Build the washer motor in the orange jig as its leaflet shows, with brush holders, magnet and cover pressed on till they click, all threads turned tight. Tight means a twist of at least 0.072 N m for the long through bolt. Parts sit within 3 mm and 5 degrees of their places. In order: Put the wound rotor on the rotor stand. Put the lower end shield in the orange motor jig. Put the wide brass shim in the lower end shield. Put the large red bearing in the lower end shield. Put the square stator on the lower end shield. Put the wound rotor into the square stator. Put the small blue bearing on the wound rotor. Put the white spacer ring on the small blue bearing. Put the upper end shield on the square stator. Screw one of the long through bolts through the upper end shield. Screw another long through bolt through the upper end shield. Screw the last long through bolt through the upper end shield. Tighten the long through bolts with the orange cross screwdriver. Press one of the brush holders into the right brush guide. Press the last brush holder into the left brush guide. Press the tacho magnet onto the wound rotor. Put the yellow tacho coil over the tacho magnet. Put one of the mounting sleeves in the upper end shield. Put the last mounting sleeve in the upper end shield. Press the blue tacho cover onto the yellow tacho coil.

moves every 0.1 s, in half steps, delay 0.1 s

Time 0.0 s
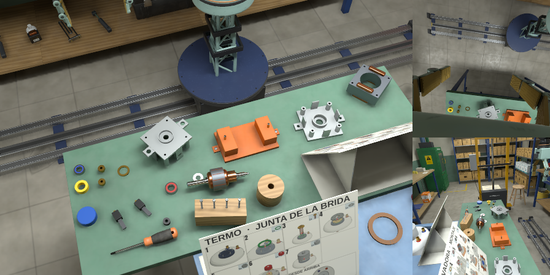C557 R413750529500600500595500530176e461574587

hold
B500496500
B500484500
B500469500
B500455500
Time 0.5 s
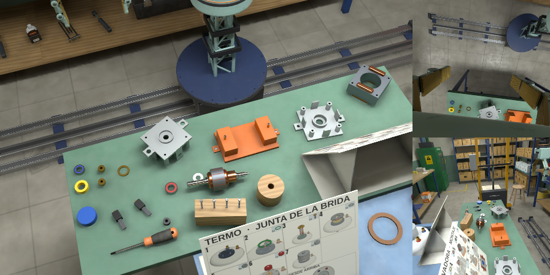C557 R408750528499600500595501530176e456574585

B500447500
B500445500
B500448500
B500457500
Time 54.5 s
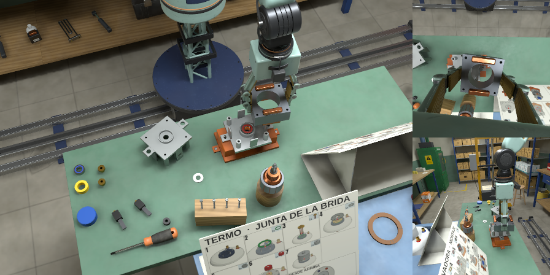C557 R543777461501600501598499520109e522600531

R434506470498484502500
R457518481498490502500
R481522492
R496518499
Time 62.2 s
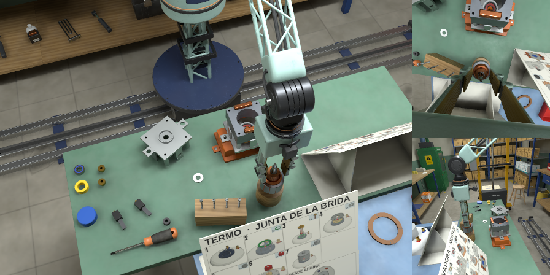C557 R546781405500600500595500530056e521637504

hold
R500502500500500500468
hold
hold
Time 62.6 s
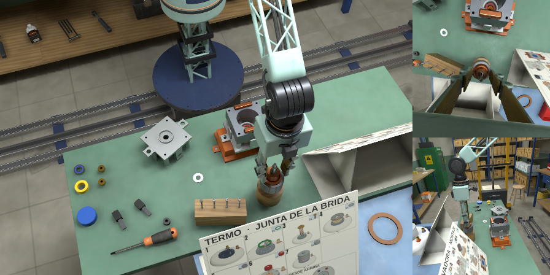C557 R546781405500600499595500530055e521637504

hold
hold
hold
R500496500
R500482500
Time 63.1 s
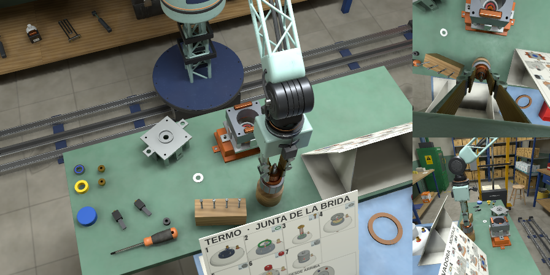C557 R546781405500600500595500530035e521637504

R500464500
R500440500
R500424500
R500412500
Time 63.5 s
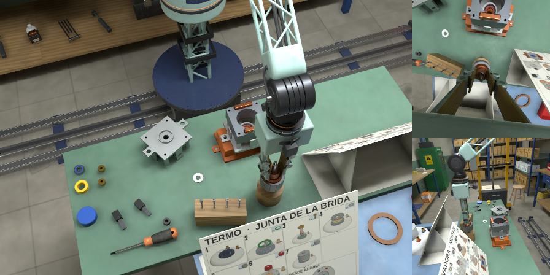C557 R546777405500600500595500530035e520634505

R498412502
R496412513
R491414527
R485414556
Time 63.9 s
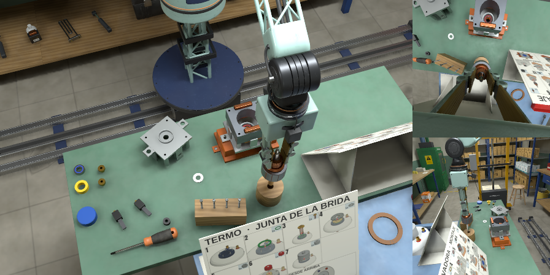C557 R546759406500600499595500530035e518622512

R477418577
R471430594
R470440600
R470448600
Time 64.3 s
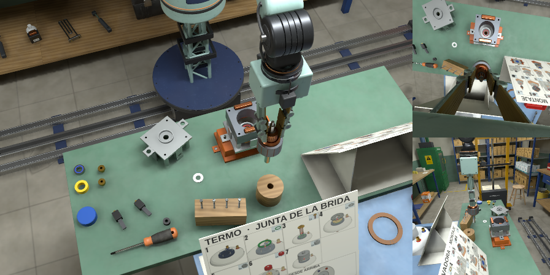C557 R541745422501600497595501530035e514601528

R470452600
R470458600
R472468596
R476484582
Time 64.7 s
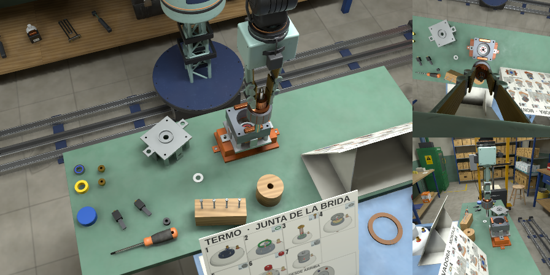C557 R535738443501600497595500530035e509586543

R480502565
R489528540
R494548519
R499562504
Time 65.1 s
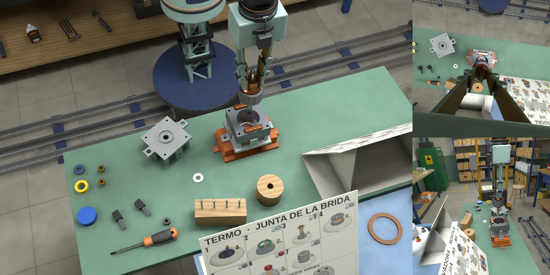C557 R531740454500600498595500530035e508583547

R500564500
R500560500
R500552502
R500538502
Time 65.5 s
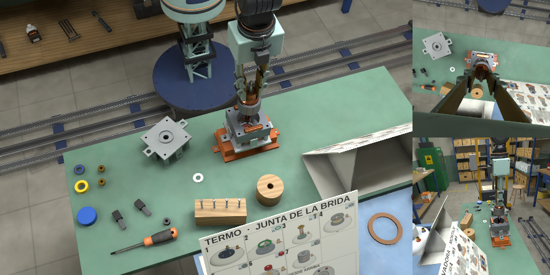C557 R531756455500600499595500530035e510591538

R500522502
R500504502
hold
hold
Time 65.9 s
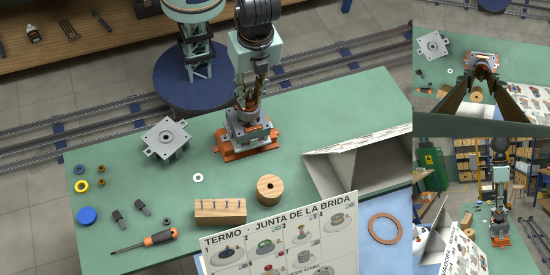C557 R531761455500600500595500530035e511592536

hold
hold
R500496500
R500500500
R500504500500500498500
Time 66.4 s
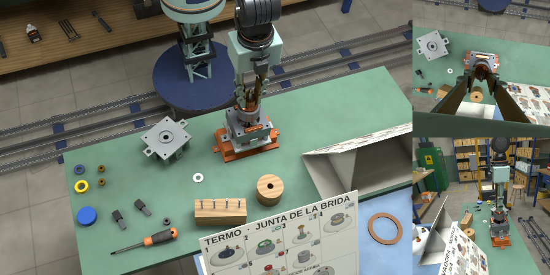C557 R531761455500600499595500530035e511593536

R500504502
R498502502
R498502502
R500502500
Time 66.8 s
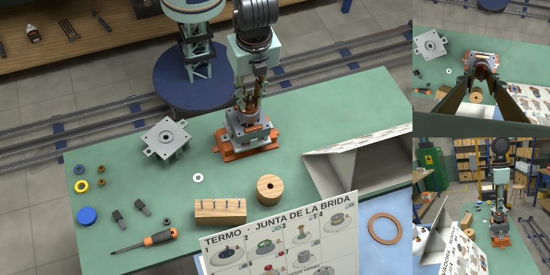C557 R531764455501600499595499530035e511594535

R500504500
R500504500
R500502502
R500502502
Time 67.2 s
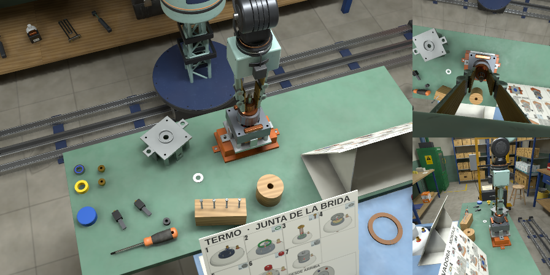C557 R531766455501600499595500530035e511595533

R500502502
R500504500
R500504500
R500504500
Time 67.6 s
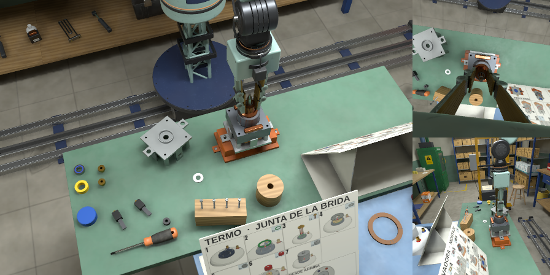C557 R531769455501600499595500530035e511596532

R498502502
R498502502
R500502500
R500502500
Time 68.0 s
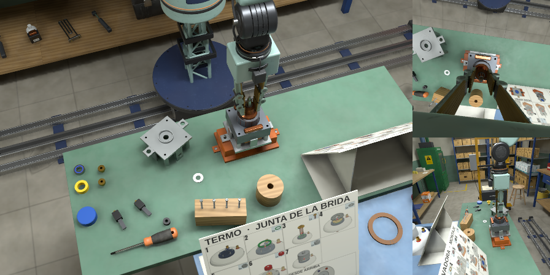C557 R531771455501600499595500530035e512597531

R500502500
R500502502
R500504500
R500504502
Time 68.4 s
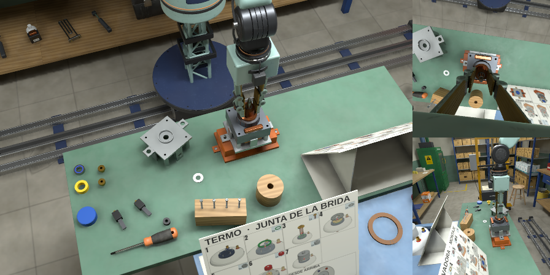C557 R531774455501600499595500530035e512599529

R500504500
R500502502
R500502500
R500502500
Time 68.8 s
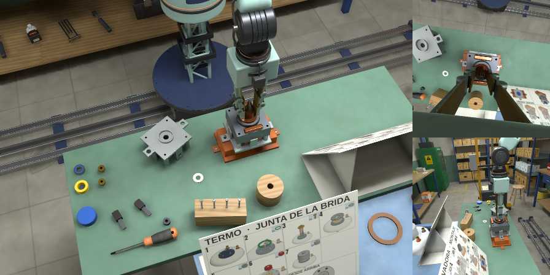C557 R531776455501600499595500530035e512600528

R500502500
R500502500
R500500500
hold
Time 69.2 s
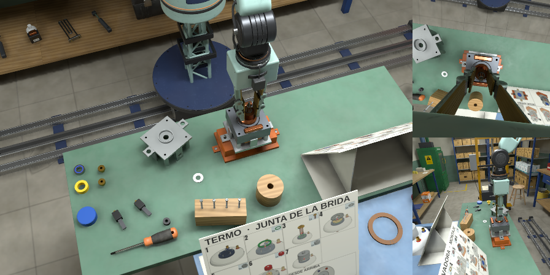C557 R531778455501600499595500530035e513601527

hold
hold
hold
R500500502500500500520
hold
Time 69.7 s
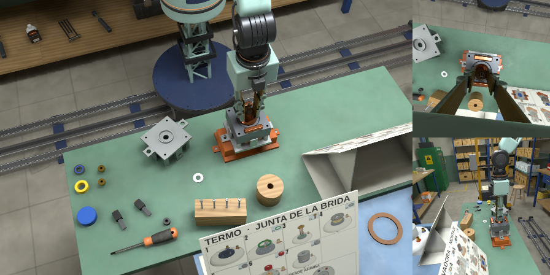C557 R531779455501600499595500530035e513602527

hold
hold
hold
hold
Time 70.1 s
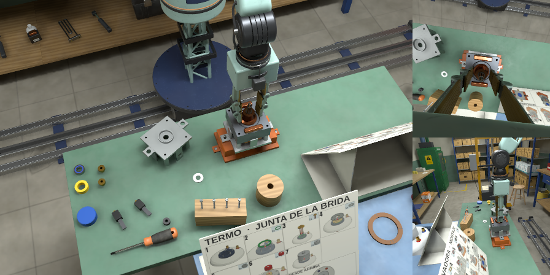C557 R531778455501600499595500530055e513601527

R498492500
R498476500
R500450500
R502426500
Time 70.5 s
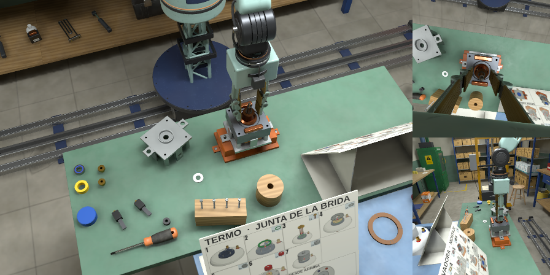C557 R531774455501600499595500530055e512599530

R498418500
R492426499
R473446495
R451466492
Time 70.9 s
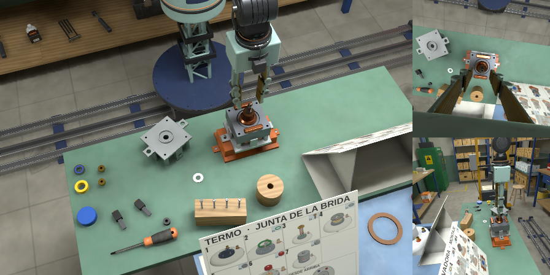C557 R530760455501600498595500530055e510592536

R424490485
R403510482
R393526481
R391536481
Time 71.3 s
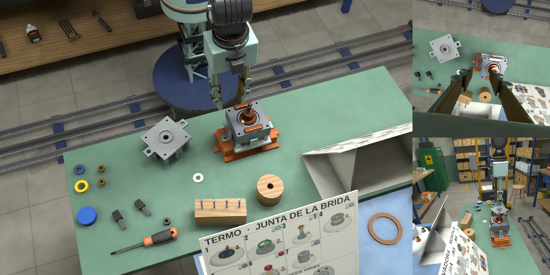C557 R513759452501600499595499530055e502591536

R393542481
R395544481
R395544481
R393544481
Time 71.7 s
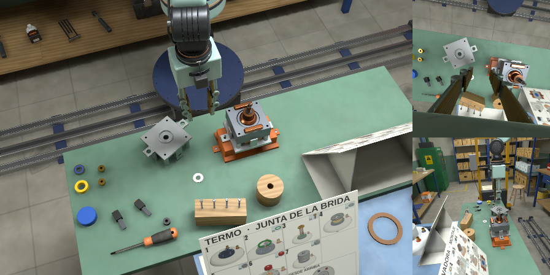C557 R492767447502600500595498530055e489596529

R393544481
R393542481
R393542481
R395544481499502504500
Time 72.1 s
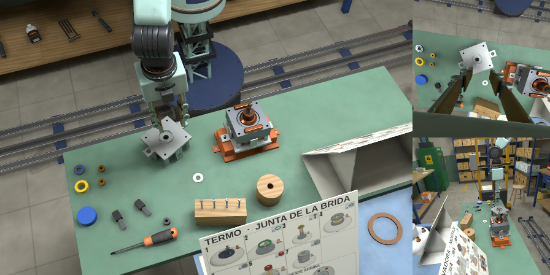C557 R467777443502600500595498530055e472604521

R395544481
R395544481499500504500
R393544481
R393544481
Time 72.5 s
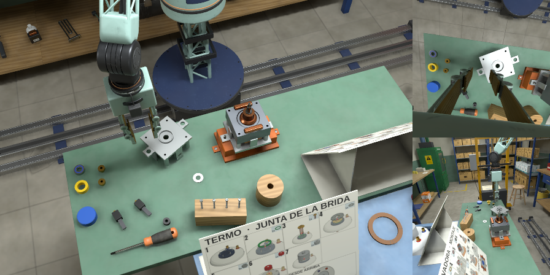C557 R445786439502600501595498530055e459614516

R393542479
R393544481
R395544481
R393544481
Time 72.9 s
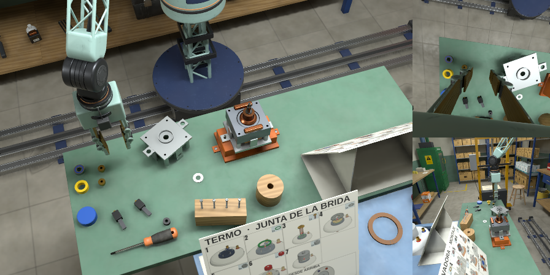C557 R426793435502600501595498530055e448621513

R395542481
R399540480
R409538483
R426532485
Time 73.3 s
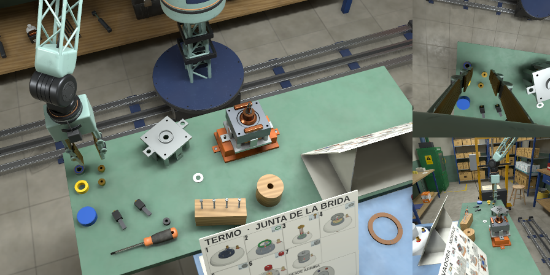C557 R405802431502600501595498530055e435633510

R444524489
R463516491
R479508495
hold
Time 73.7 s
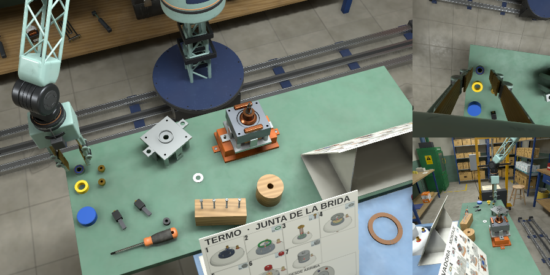C557 R394806429501600500596498530055e427641508

R498502500
hold
hold
R502510500
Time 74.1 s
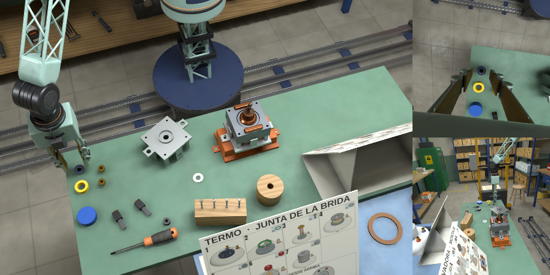C557 R394807429500600500595500530055e427641508

R502524500
R502536500
R500538498
R500530498
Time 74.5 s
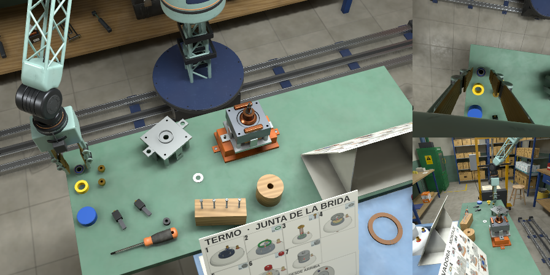C557 R394812429500600500596500530055e427644507

R500524500
hold
hold
hold
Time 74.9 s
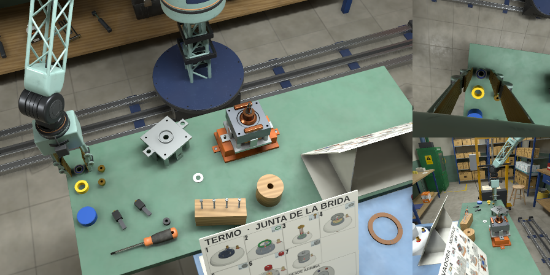C557 R394816429500600500596500530055e426647505

R500500500
R500500500500500502468
R500500500
R500500500500500500500
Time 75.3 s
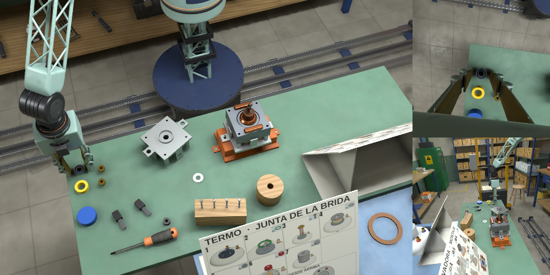C557 R394815429499600500596501530045e426647506

hold
hold
hold
R500498500
R502484500
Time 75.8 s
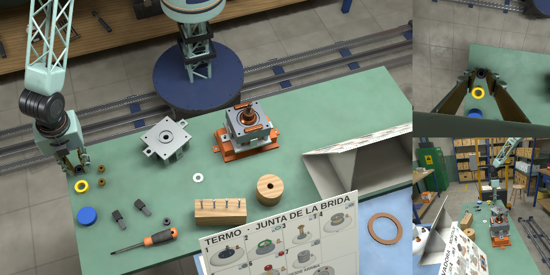C557 R394815429500600500596500530033e426647506

R504466500
R521442504
R541432507
R568428512
